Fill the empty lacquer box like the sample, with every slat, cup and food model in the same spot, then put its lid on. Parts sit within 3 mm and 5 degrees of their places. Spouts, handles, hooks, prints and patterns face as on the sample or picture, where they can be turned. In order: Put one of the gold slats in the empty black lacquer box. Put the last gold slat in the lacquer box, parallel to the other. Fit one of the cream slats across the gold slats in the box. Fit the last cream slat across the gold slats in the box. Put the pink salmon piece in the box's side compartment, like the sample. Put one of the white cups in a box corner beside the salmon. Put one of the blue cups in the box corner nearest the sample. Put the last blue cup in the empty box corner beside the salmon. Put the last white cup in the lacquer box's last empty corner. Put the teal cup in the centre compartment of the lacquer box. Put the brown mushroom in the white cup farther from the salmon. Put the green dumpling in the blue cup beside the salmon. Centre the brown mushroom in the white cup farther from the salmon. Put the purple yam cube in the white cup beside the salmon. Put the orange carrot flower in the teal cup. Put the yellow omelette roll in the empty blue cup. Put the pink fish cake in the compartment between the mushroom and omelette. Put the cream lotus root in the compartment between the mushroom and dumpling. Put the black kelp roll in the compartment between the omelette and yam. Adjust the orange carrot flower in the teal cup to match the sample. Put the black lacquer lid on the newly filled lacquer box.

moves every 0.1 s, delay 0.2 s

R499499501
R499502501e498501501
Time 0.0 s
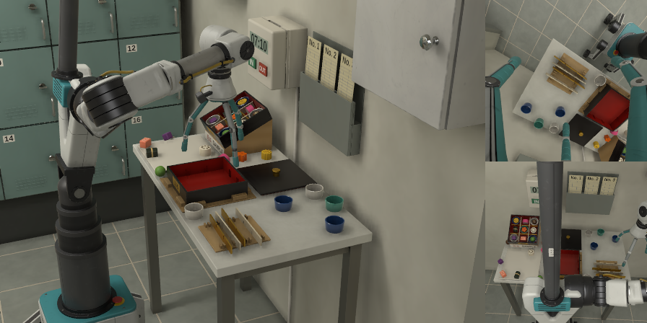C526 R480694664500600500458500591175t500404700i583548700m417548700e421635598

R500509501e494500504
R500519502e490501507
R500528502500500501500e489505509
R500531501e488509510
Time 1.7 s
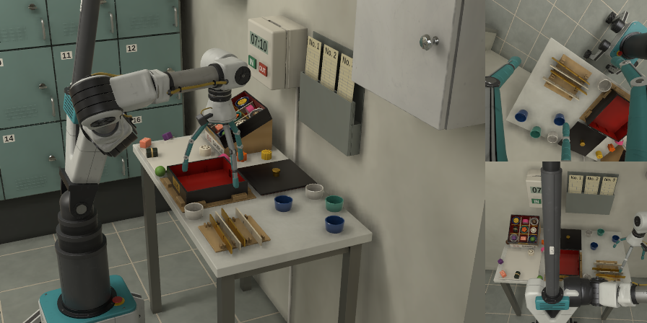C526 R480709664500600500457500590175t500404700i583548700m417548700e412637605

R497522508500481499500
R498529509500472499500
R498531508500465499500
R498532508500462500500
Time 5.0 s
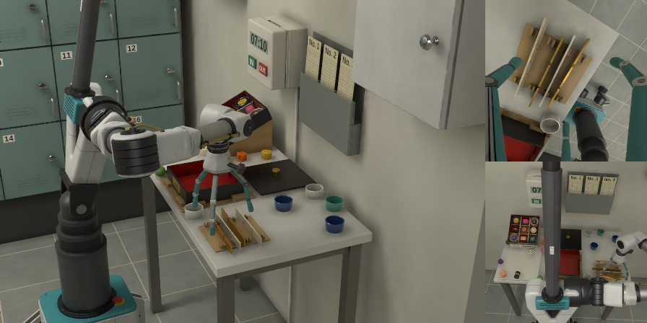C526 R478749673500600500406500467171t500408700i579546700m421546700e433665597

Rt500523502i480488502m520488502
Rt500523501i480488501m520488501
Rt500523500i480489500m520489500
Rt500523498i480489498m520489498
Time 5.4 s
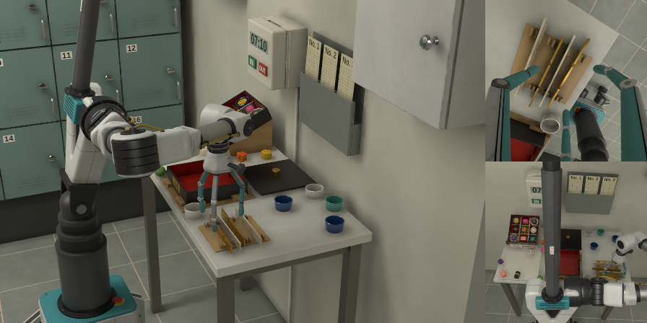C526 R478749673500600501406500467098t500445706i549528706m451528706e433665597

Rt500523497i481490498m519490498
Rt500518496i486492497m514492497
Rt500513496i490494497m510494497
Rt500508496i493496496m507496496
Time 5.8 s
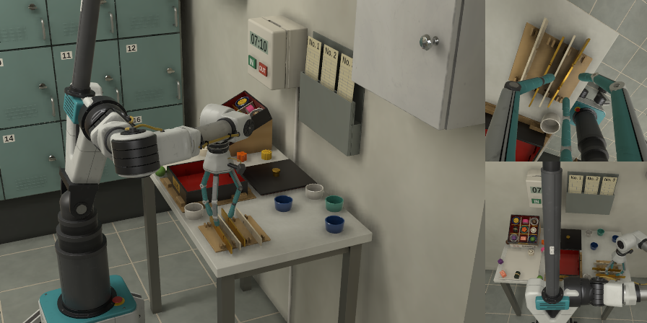C526 R478749673500600501406500467039t500476704i523514705m477514705e433665597

Ri495497497m505497497
R499500501t500500499i497498498m503498498
R499503501
R499508500
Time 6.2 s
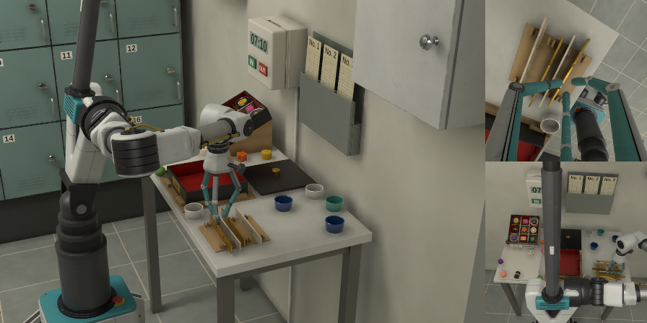C526 R478749673500600501406500467018t500487699i514508700m486508700e433665597

R499517500499500500500
R498524499
R498526500
R499522500
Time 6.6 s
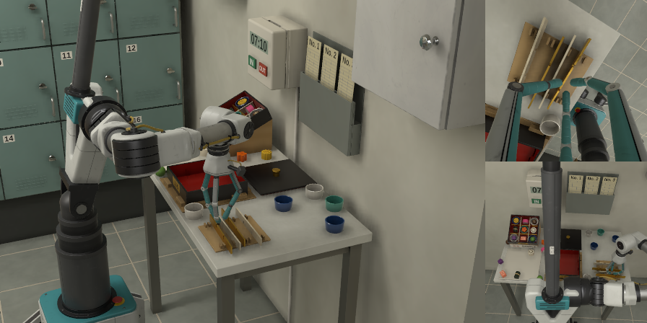C526 R478752673500600500406500467017t500485699i513508700m487508700e433665597

R498517501
R499512501
hold
hold
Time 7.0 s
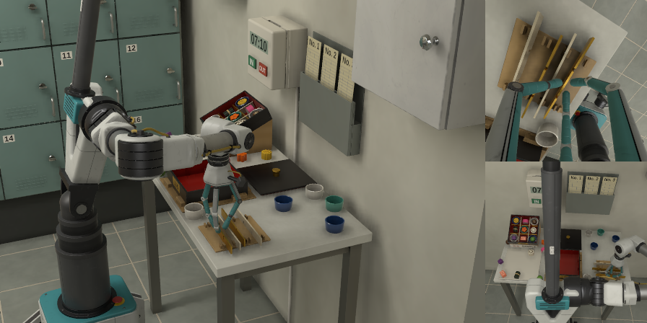C526 R478759672500600500406500467017t500485699i513508700m487508700e435667597

hold
hold
R499499501t500503500i497498500m503498500
Rt500505500i495497500m505497500
Rt500505500i495497500m505497500
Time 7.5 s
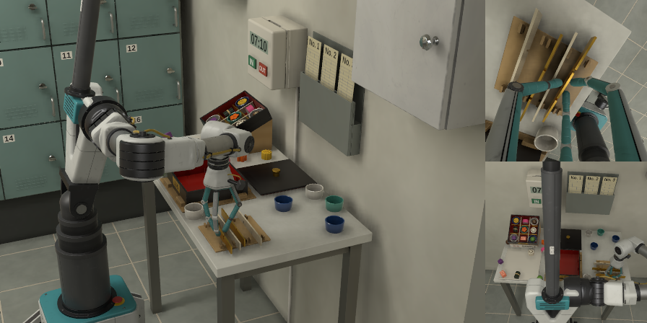C526 R478761672500600500406500467017t500485699i513508700m487508700e436667597

Rt500505500i495497500m505497500
Rt500501500i495497500m505497500
Ri499499500m505497500
Rt500506498i494496497m506496497
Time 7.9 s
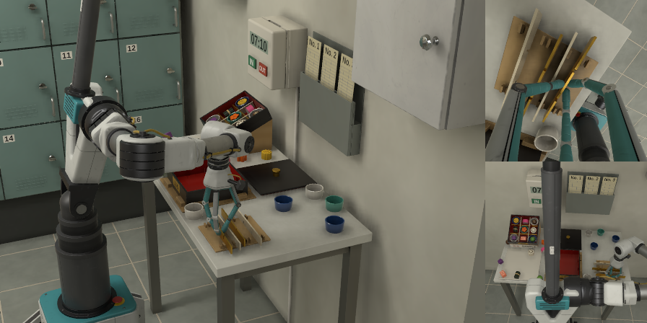C526 R478761672500600500406500467005t500490700i508505700m492505700e436667597

Rt500516494i484490492m515490492
Rt500525490i474484486m524484486
Rt500526489i472482484m527482484
R499498501t500525489i471482484
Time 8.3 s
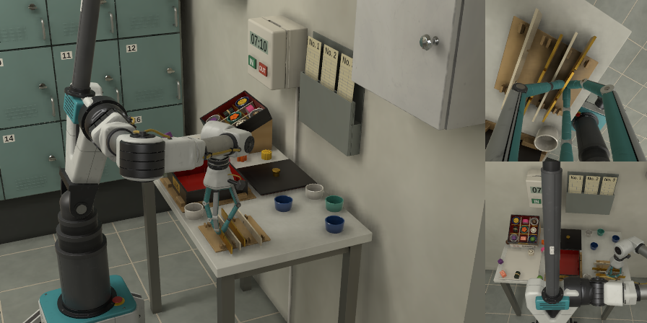C526 R478761672500600500406500467001t500491699i505504699m496504699e436667597

R499494501t500524489m528482483
R499487502
R498476508
R497467517
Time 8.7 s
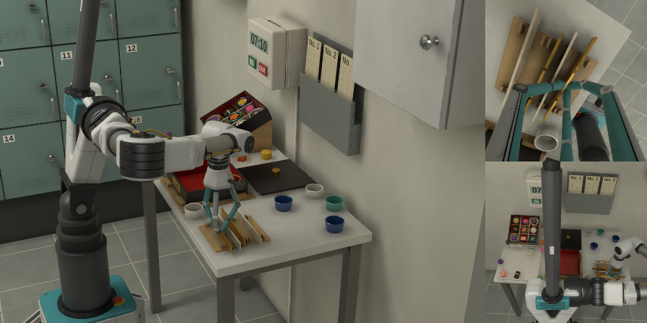C526 R478761672500600500406500467000t500493699i504504699m496504699e436667597

R497468530500499500500e529536503
R497474539e548558511
R496480546501499501500e563584522
R496485550502500501500e569593539
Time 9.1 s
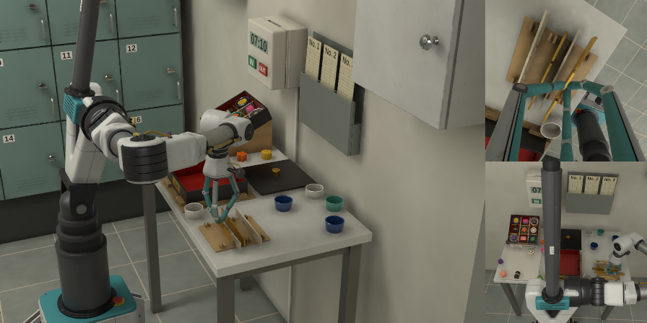C526 R478752678500600500406500467000t500493699i504504699m496504699e443676598

R496486554e571584552
R496488560501499500500e570560562
R495488566501498500500e567534568
R494488571501498500500e562511570
